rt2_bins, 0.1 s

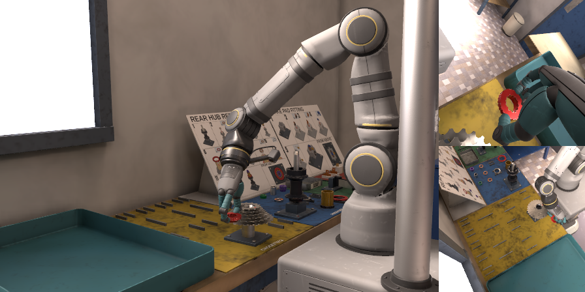R 291 177 875, 1 -1 -100, -28 96 -1, 22, tips 13 15 90, 14 63 91, 5 38 53. Camera -255 859 1147, 64 -76 -13, -77 -64 -1

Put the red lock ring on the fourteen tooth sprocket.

0 129 123 133 128 128 142 233 128 128 128 128 128 128 128 128 128
